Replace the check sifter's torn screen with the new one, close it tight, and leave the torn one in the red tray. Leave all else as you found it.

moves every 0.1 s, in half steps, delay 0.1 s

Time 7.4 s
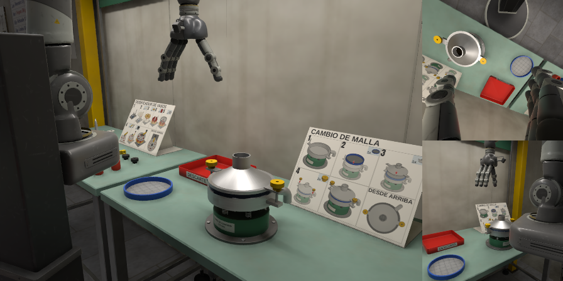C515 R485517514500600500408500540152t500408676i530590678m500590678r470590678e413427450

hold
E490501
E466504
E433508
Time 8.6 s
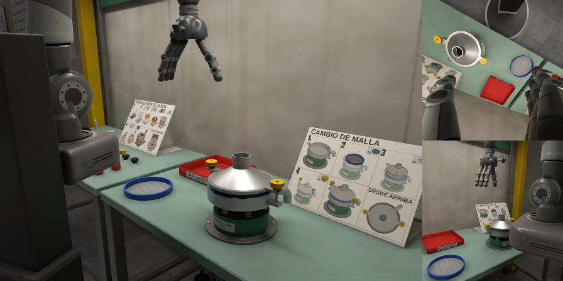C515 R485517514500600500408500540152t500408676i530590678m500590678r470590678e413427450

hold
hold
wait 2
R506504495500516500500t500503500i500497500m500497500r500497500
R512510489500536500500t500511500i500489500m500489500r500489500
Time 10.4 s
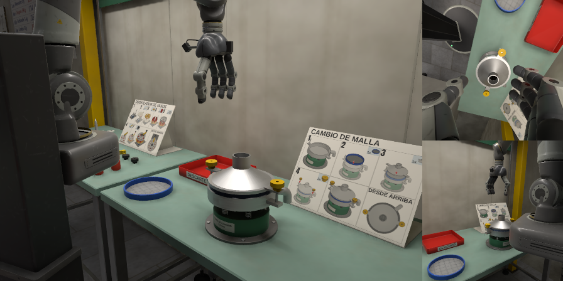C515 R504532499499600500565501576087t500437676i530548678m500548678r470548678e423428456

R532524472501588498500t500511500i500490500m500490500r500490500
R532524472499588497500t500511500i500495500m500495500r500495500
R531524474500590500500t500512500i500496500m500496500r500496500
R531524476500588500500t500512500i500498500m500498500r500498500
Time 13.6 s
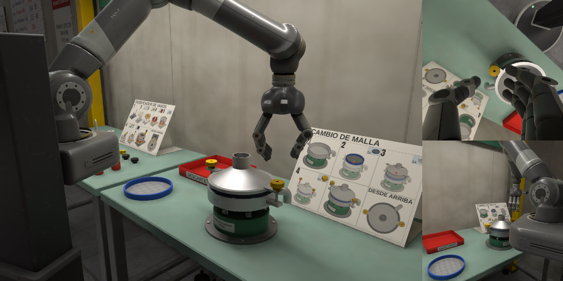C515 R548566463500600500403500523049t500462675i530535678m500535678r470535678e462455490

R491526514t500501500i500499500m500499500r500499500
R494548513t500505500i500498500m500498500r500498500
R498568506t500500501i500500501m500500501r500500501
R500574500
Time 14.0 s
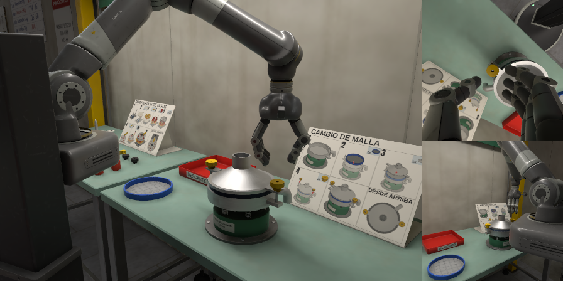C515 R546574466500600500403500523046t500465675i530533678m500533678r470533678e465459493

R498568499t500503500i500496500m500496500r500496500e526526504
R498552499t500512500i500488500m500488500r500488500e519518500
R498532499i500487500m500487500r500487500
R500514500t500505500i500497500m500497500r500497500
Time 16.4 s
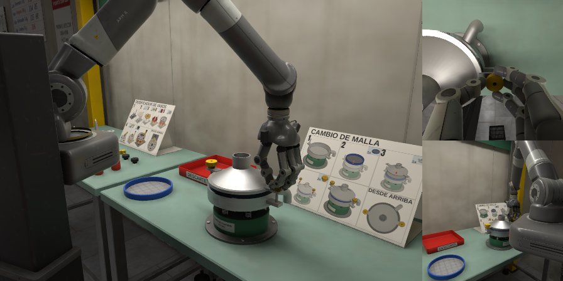C515 R546589466500600500580500440031t500476674i530511673m500531678r470511673e473453462

R506500495500386500500
R508500496500386500500
R507500498500386500500e509504452
R507500498500388500500
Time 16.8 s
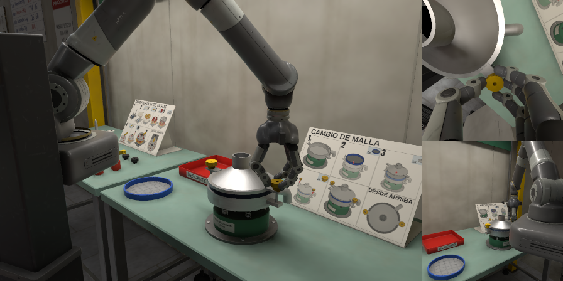C515 R545589465500600500597500523031t500476674i530511673m500531678r470511673e474452453

R508500502500388500500t500522491m500475492
R507500504500386500500
R505500506500388500500
R505500506500388500500t500521491m500478493
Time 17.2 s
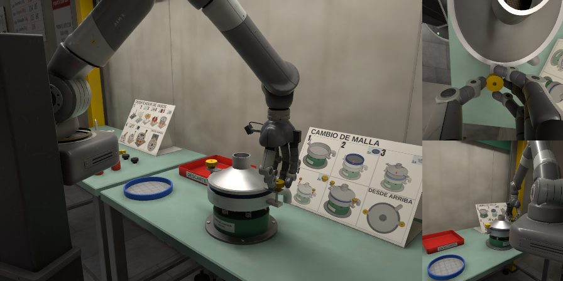C515 R546589465500600500547500588031t500476674i530511673m500530678r470511673e475453444

R504500508499386502500t500510496m500488497
R501500509499386502500t500499500m500500501
R499500508500438500500t500499500i500502500m500502500r500502500
R498500506500530500500t500499500i500503500m500504500r500503500
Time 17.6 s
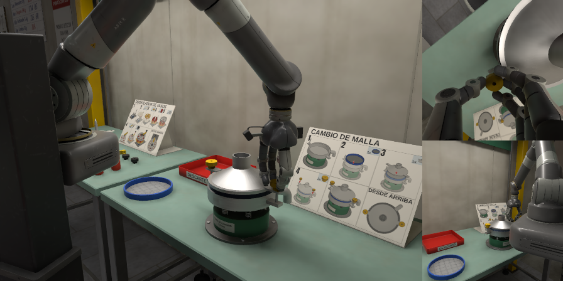C515 R546589465500600500469500595034t500473675i530511673m500530679r470511673e477455438

R498500506500590500500t500498500i500505501m500505500r500505501
R499502504500610500500t500493500i500515503m500508500r500515503e497494530
R497500501500612500500t500492500i500517503m500504499r500517503
R500498500500614500500t500492500i500516503m500499499r500516503
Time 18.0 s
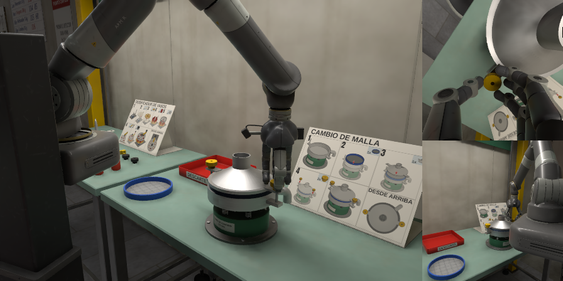C515 R546589466500600500532500595046t500468675i530520675m500537679r470520675e476453445

R502498501500612500500t500496500i500510502r500510502
R500500500500610500500t500499501m500497500r500506502
R500500500500610500500t500501500i500503501
R498500499500610500500
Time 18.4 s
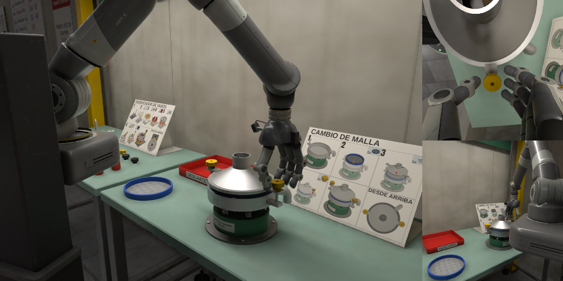C515 R546589466500600500593500537049t500462676i530532677m500535678r470533678e475453454

R500498500500612500500t500501500
R500500500500614500500e495500534
R500500500500614500500
R498500499499614502500
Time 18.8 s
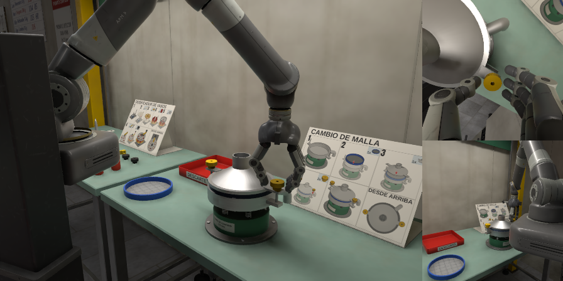C515 R546589466500600500588500452048t500463676i530533678m500534678r470533678e474453462

R499500502500616500500
R500500500498616499500
R500500500498614499500
R500500500500614500500e496508539
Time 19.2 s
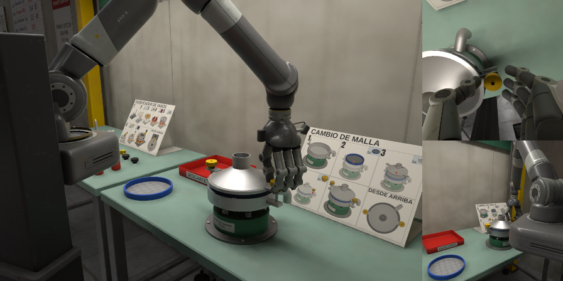C515 R546589466500600500506500400047t500464676i530533678m500534678r470533678e472454472

R500500500500616500500
R501500498500616500500
R499500502500614500500
R499500502498616499500
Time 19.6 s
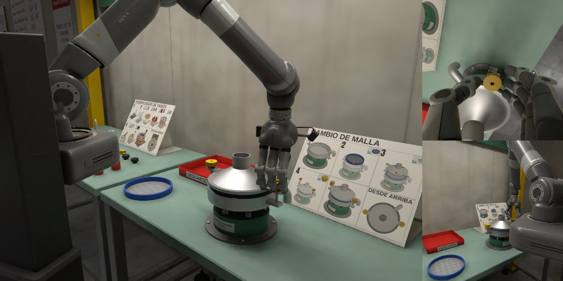C515 R546589465500600501434500425047t500464676i530533678m500534678r470533678e471457482

R500500500498616499500t500504500i500497500m500496500r500496500e493522548
R500502500500616500500i500496500m500495500r500495500
R500500500500606500500t500505500i500496500r500495500
R500500500500564500500t500504500i500496500m500495500r500495500
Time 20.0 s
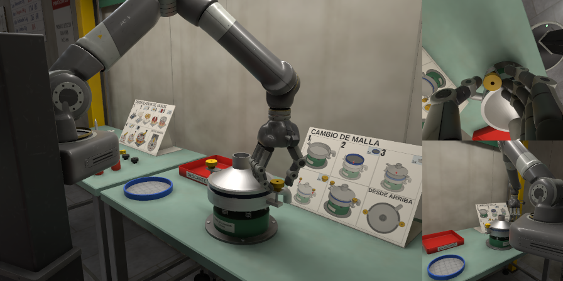C515 R546589466500600500400500504041t500466676i530531678m500531678r470530678e470463493

R500500500500522500500t500504500i500496500m500496500
Rt500501500i500501500m500500501r500499500
Rt500510497i500496499m500495498r500496498
R498500499500490500500t500520493i500491497m500489496r500491497
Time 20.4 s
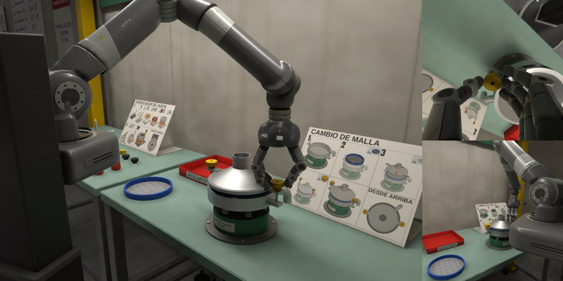C515 R546589466500600500403500523037t500469676i530528678m500529679r470527678e470464494

R498500499500450500500t500525490i500487496m500485495r500488496
R498500499499406502500i500491498m500486496
R496498501499386502500t500521492i500494499m500484496r500494499
R494498498500382500500t500518494i500499500m500484496r500498500e504470442
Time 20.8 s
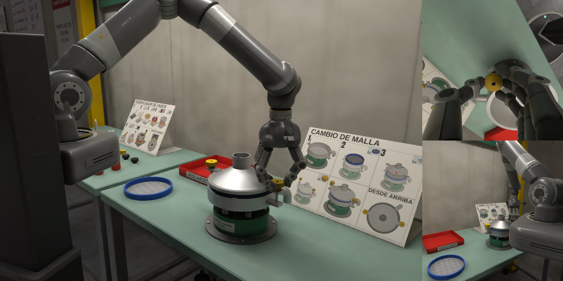C515 R547589466500600500403500475033t500474674i530517674m500530678r470515674e471460487

R494498498500382500500t500514496i500501501m500485497r500501501
R495498496500382500500t500511497i500504501m500488497r500503501
R495498496502382501500t500509498i500505502m500490498r500505502
R497500495502382501500t500507499i500505502m500491498r500505502
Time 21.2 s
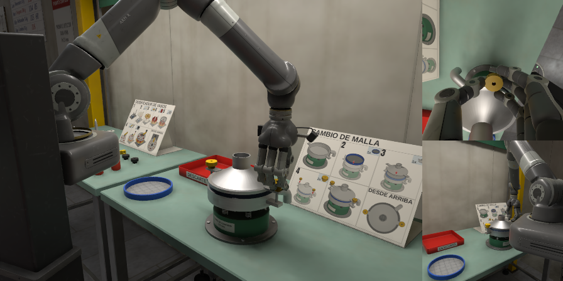C515 R547589466500600499459499409033t500473675i530518675m500530678r470516675e472456476

R497500495500382500500t500505499i500504502m500492499r500505502
R499500496501382498500t500505499i500503501m500493499
R499500496502382501500t500504499i500503501m500494499r500503501
R499500496500382500500t500503499i500503500e508494448
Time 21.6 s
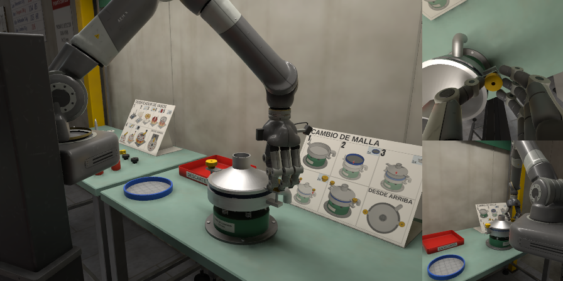C515 R546589466500600500546500411034t500472676i530522677m500529679r470521677e473453466

R501500496500382500500t500502499m500495498r500502500
R501500496500382500500m500495498r500502500
R501500498500384500500t500505499m500494498r500501500
R500498500500388500500t500509498i500498500m500493499r500498500
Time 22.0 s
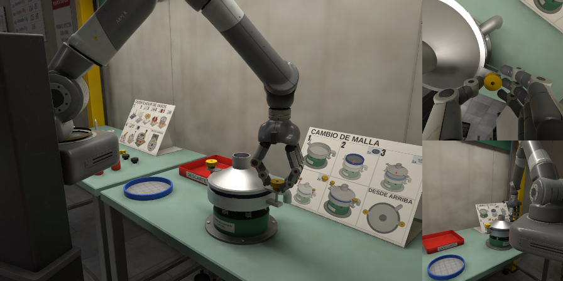C515 R546589465500600500598500481034t500470676i530525677m500528678r470523677e474452457

R500498500500390500500t500513496i500496499m500491498r500495499
R502498501502390501500r500496499
R502500501502390501500t500510497r500497499
R502500501500390500500t500507498m500492498r500499500
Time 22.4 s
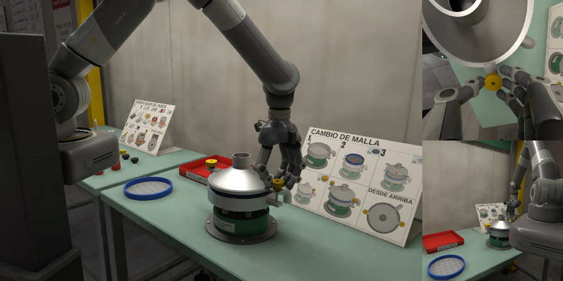C515 R546589465500600500579500562033t500472675i530522676m500529678r470520677e475453448

R502498501500390500500t500505499i500501501m500493499r500502501
R502498501500390500500t500504499i500502501e507508458
R500500500500388500500t500502499i500501500m500497499r500501500
R500500500500388500500t500500499i500499499m500500499r500499499
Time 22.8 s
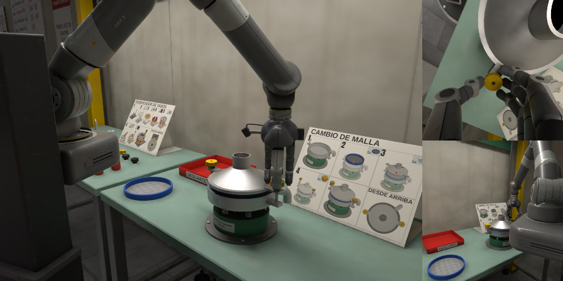C515 R547588465500600500505500600034t500472676i530522677m500529679r470521677e476454440

R500500500500440500500t500499499i500501499m500501499r500500499
R500500500500532500500t500498500i500503500m500503500r500502500
R498500499500594500500t500496500i500505500m500504500r500504500
R499498502500610500500t500493501i500508501m500506500r500511501
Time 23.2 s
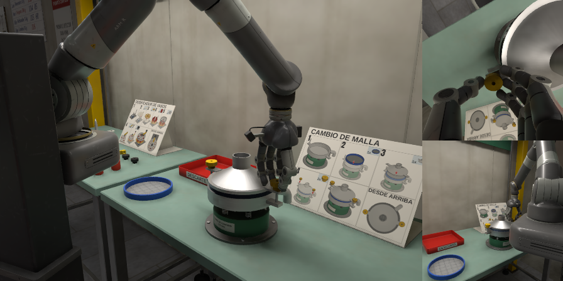C515 R547588465500600500491500600038t500470675i530524676m500531678r470521676e476454441

R499500502499610502500t500493500i500508501m500504500r500511501
R500500500500610500500t500496500i500507501m500501500r500509501
R500500500500612500500t500498500m500499500r500505501e494496532
R498498499500610500500
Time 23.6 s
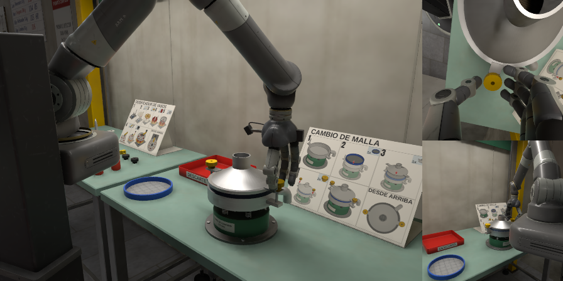C515 R547589465500600500569500572048t500464676i530532677m500535678r470532678e475453449

R498500499500610500500m500499500
R500500500500610500500i500501501r500501500
R500500500500612500500
R500500500500612500500
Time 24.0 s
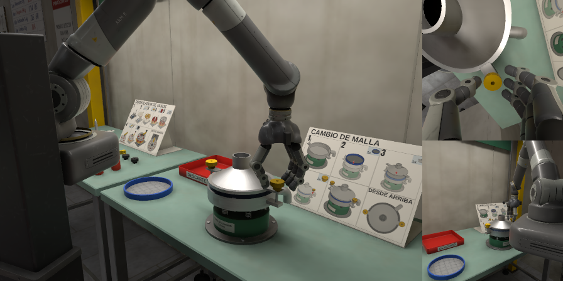C515 R547588465500600500600500495047t500464676i530534678m500535678r470533678e474452457

R500500500500614500500e497502537
R499500502500614500500
R500500500500616500500
R500500500499616502500
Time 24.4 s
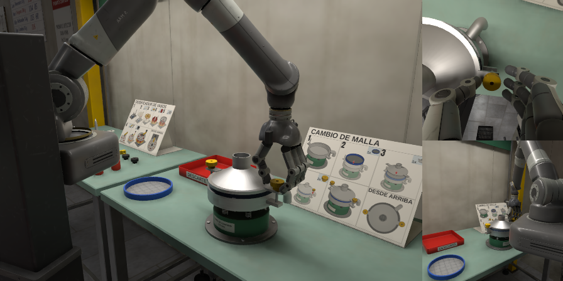C515 R547588465500600500559500419047t500464676i530534678m500534678r470534678e473453466

R500500500500616500500
R500500500498616499500e494508540
R498500499498614499500
R500500500500616500500
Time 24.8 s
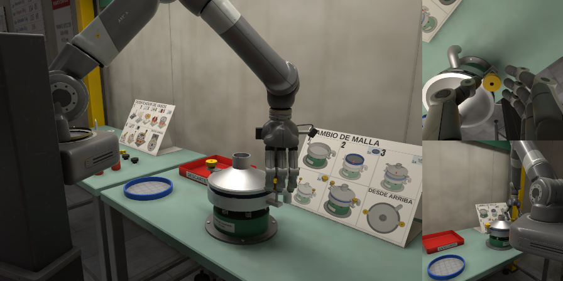C515 R547588465500600500473500404047t500464676i530534678m500534678r470534678e472455476

R499500502500616500500
R500500500500616500500
R500500500500616500500t500504500i500495500m500495500r500496500
R500500500499616502500i500494500r500495500
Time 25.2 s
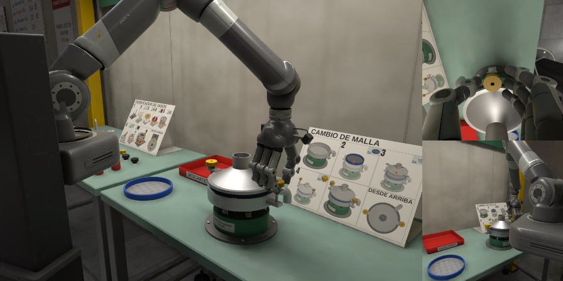C515 R547588465500600501408500461047t500464676i530534678m500534678r470534678e471460487

R500500500497606501500t500504500m500495500r500495500e496526545
R500500500498564499500t500504500i500495500m500495500r500495500
R500500500500522500500t500504500m500495500r500496500
Rt500501500i500499500m500499500r500501500
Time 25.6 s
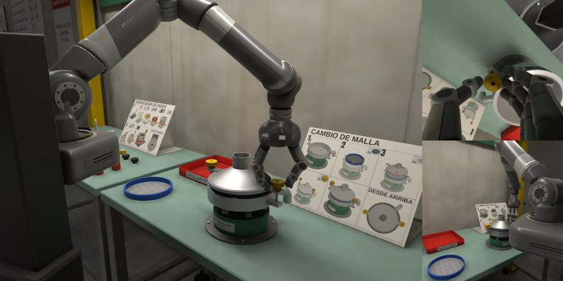C515 R546588465500600500403500523037t500469675i530527678m500529678r470528678e470463493

Rt500506499i500497499m500496499r500498499
R500500500500490500500t500514495i500493497m500491497r500493498
R498500499500450500500t500520493i500489497m500488496r500489497
R498500499500406500500t500517494i500492498r500492498
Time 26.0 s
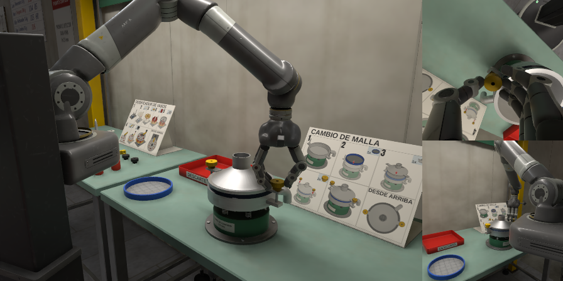C515 R547588465500600500401500515033t500472675i530522677m500528678r470524677e470462491

R498498499500386500500i500494499m500487497r500495499
R496498499500382500500t500513496i500498500m500488497
R497500497500382500500t500510498i500501501m500489498r500501501
R497498497500382500500t500507498i500503501m500491498r500503501
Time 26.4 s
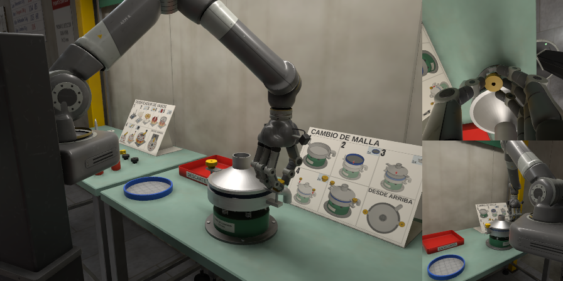C515 R547588466500600500424499436032t500473675i530516675m500529678r470517675e471458481

R497498497500382500500t500505499i500504501m500492498r500504501e504478442
R497500495502382501500t500503499i500505501m500494498r500504501
R497500495502382501500t500502500m500494499r500504501
R499500497500382500500i500503501m500495499
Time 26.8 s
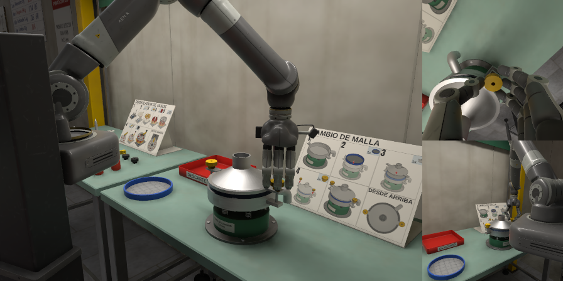C515 R547588466500600500502500400034t500471675i530520677m500528678r470521677e473454470

R499500497500382500500t500506498i500501500m500495499
R499500497500382500500t500507498m500494499r500499500
R501500498500382500500i500499500
R501500496500382500500t500507498
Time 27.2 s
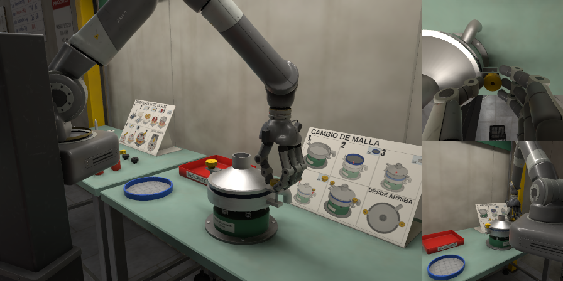C515 R546588466500600500580500440034t500471675i530521677m500528678r470523677e473453461

R501500496502386501500
R501500496502388501500
R501500496500388500500t500506498r500501500
R501500498500388500500t500505499
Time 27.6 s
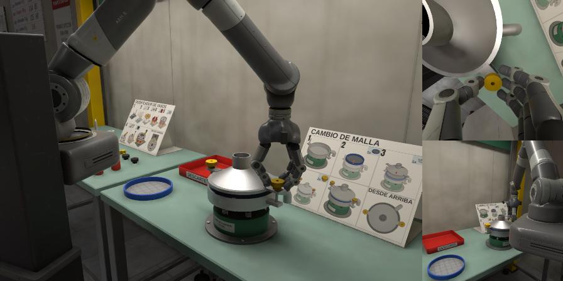C515 R546588466500600500597500523034t500471675i530521677m500528679r470522677e474452453

R503500499500388500500i500501500e506504456
R503500499500388500500
R501500498500388500500m500495499
R503500499500388500500t500504499
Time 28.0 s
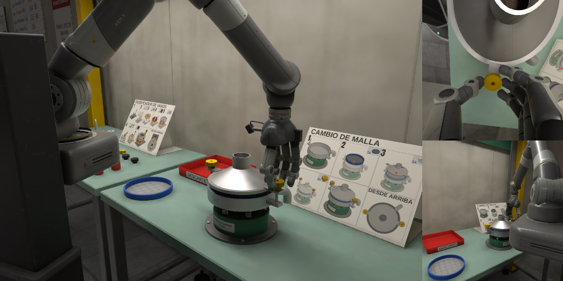C515 R546588465500600500546500589034t500471676i530521677m500528679r470523677e476453444

R503500499500390500500t500502499m500497499
R500500500500390500500t500499500m500499500
R500500500500440500500t500498500i500501500m500501500r500502500
R500500500500532500500t500497500i500503500m500503500r500503500
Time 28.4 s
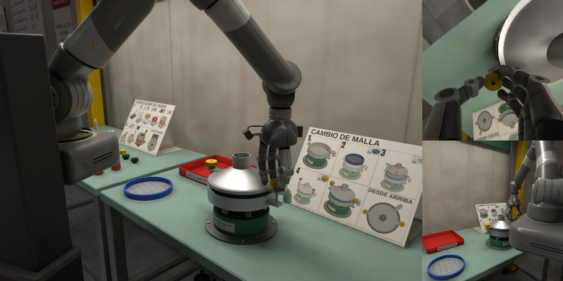C515 R546588465500600500468500595035t500471676i530522677m500529679r470523677e476455438

R500500500500592500500t500496500i500505500m500504500r500505500
R499500502500610500500t500494500i500510500m500505499r500508500e497494530
R500500500500612500500i500509501m500503499r500508501
R500500500500612500500i500507501
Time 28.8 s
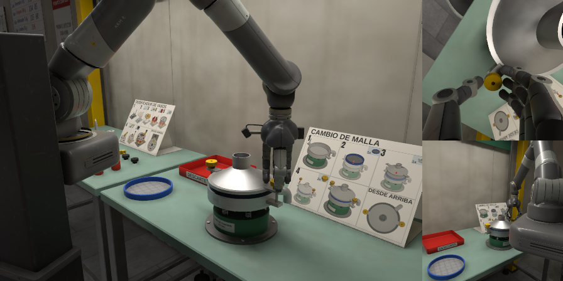C515 R547588465500600500533500594044t500466676i530528677m500534679r470529677e476453445

R499498502500610500500
R500498500500610500500i500502500r500502500
R500500500500610500500
R500500500500610500500r500501500
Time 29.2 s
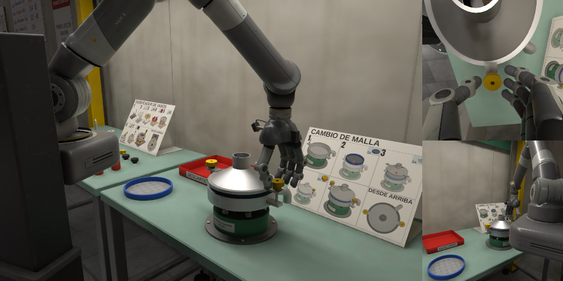C515 R547588465500600500593500536047t500464676i530533678m500535678r470533678e475452453

R500500500500610500500
R498500499500612500500e496500532
R498500499500616500500
R500500500500616500500
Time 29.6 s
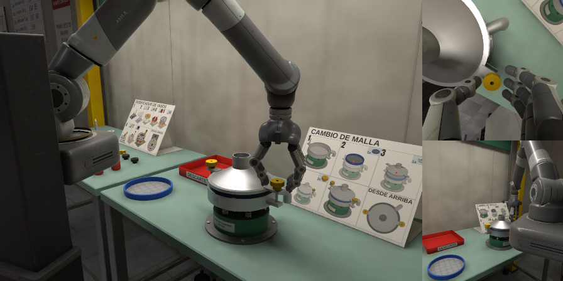C515 R546588465500600500588500452047t500464676i530534678m500535678r470534678e473452461

R499500502500614500500
R499500502500614500500
R500500500500616500500
R500500500498616499500e495510541
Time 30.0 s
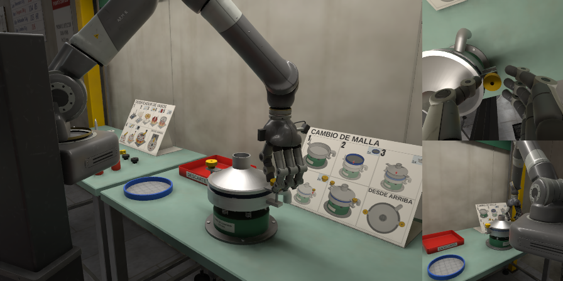C515 R546588465500600501518501402047t500464676i530534678m500535678r470534678e472454471

R500500500497616501500
R500500500500616500500m500499500
R500500500500614500500
R498500499500616500500
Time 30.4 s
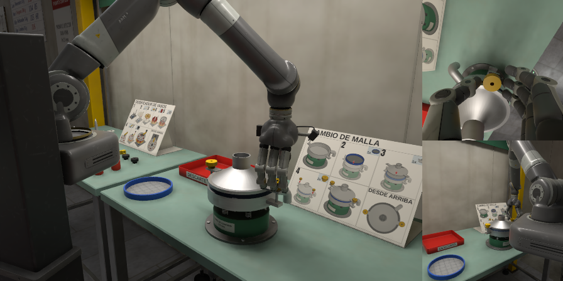C515 R547588465500600500434500425047t500464676i530534678m500534678r470534678e471457481

R500500500500616500500t500504500i500496500m500496500r500496500
R500502500498614499500i500495500m500495500
R500500500498606499500t500504500m500495500r500496500e496526547
R499500502500566500500t500504500i500495500m500495500r500496500
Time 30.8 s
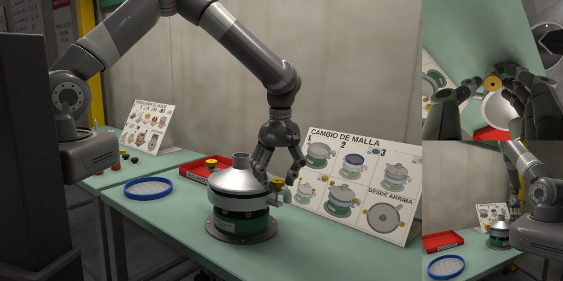C515 R547588465500600500400500504041t500467676i530530678m500531678r470531678e470462492

Rt500504500i500496500m500496500r500496500
R501500498500502500500t500500501i500501500m500499500r500501500
Rt500507498i500498499m500496499r500498499
R500500500500490500500t500517494i500493498m500490497r500493498
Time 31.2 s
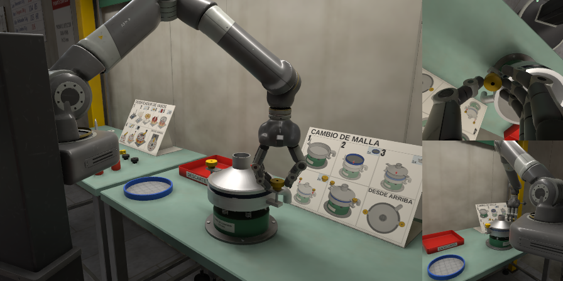C515 R546588465500600500403500523036t500469676i530528678m500529678r470528678e470463493

R501500498500450500500t500525490i500487496m500486495r500487496
R498500499500406500500t500522491i500490497r500490497
R496498499500386500500t500520493i500493499m500483496r500493499
R494498498500382500500t500516495i500498500m500484496r500498500
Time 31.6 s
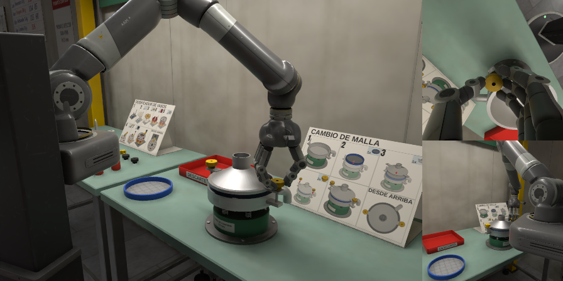C515 R547588466500600500403500475032t500474674i530517674m500529678r470517674e471459486

R495498496500382500500t500513496i500501501m500486497r500501501e503476444
R495498496500382500500t500510497i500503501m500489497r500503501
R497498495500382500500t500507498i500505502m500491498r500505502
R497500495500382500500t500505499i500506502m500492499r500506502
